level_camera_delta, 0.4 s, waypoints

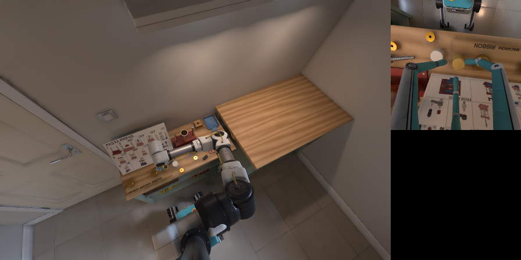R -221 1112 344, 1 100 0, -100 1 -2, 54, tips 0 -33 199, 29 16 200, -29 17 199. Camera 1211, 0 87 49, 100 0 0

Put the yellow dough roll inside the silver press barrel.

R493504496500500501501t500500500i500500500m499499500
